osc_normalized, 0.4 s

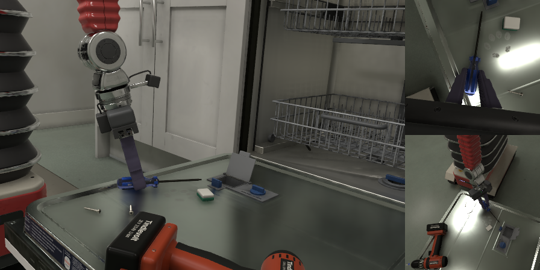R 476 254 256, 13 24 -96, 88 -47 0, 25. Camera 1094 -206 550, -67 70 -24, 71 70 6

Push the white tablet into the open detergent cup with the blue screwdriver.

[0.041, 0.022, 0.218, -0.046, 0.039, -0.249, 1.00]
